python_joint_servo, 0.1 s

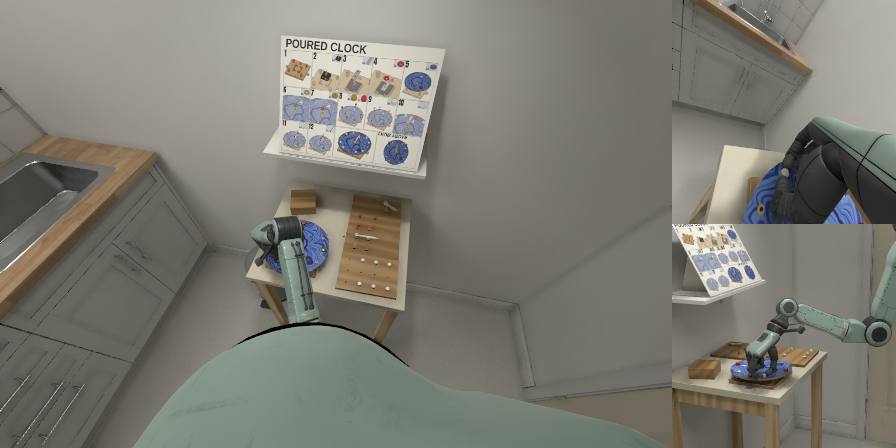R joints 2 11 102 19 -81 -30, 619 60 40, 0 0 -100, 87 49 0, 4, tips 22 38 128, 24 70 130, 8 54 78, -13 51 69. Torso joints 710. Base. Head -17 53. Camera 101 -22 822, 58 -18 -80, -30 -96 0
arm.servo_j([0.037, 0.189, 1.782, 0.324, -1.410, -0.515])
arm.gripper.move(0.004)
arm.move_thumb(0.022, 0.038, 0.128)
arm.move_index(0.024, 0.070, 0.130)
arm.move_middle(0.008, 0.054, 0.078)
arm.move_ring(-0.013, 0.051, 0.069)
torso.move(0.710)
base.move(0.000, 0.000, 0.000)
head.move(-0.300, 0.920)

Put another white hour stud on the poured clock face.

arm.gripper.move(0.008)
arm.move_thumb(0.023, 0.037, 0.128)
arm.move_index(0.023, 0.073, 0.130)
arm.move_middle(0.008, 0.053, 0.079)
arm.move_ring(-0.013, 0.050, 0.070)
head.move(-0.298, 0.920)
